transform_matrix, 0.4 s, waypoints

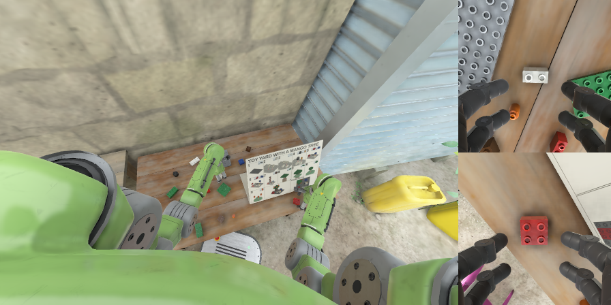R 414 -315 43, 0 0 -100, 100 -4 0, 54, tips 18 -35 146, 18 35 147, -18 35 147, -18 -35 147. L 443 180 53, 0 0 -100, -65 -76 -1, 54, tips 18 35 146, 18 -35 146, -18 -35 146, -18 35 146. Base. Camera 99 17 893, 52 14 -85, 25 -97 0
right matrix: 0.042 0.999 -0.001 0.414 0.999 -0.042 0.001 -0.315 0.001 -0.002 -1.000 0.043; gripper: 0.054; thumb: 0.018 -0.035 0.146; index: 0.018 0.035 0.147; middle: -0.018 0.035 0.147; ring: -0.018 -0.035 0.147
left matrix: 0.757 -0.654 0.004 0.443 -0.654 -0.757 0.005 0.180 0.000 -0.006 -1.000 0.053; gripper: 0.054; thumb: 0.018 0.035 0.146; index: 0.018 -0.035 0.146; middle: -0.018 -0.035 0.146; ring: -0.018 0.035 0.146
base: 0.000 0.000 0.000

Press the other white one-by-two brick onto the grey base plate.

right matrix: 0.042 0.999 -0.001 0.414 0.999 -0.042 0.001 -0.315 0.001 -0.001 -1.000 0.042; thumb: 0.018 -0.036 0.147
left matrix: 0.764 -0.646 0.002 0.442 -0.646 -0.764 0.001 0.179 0.001 -0.002 -1.000 0.043
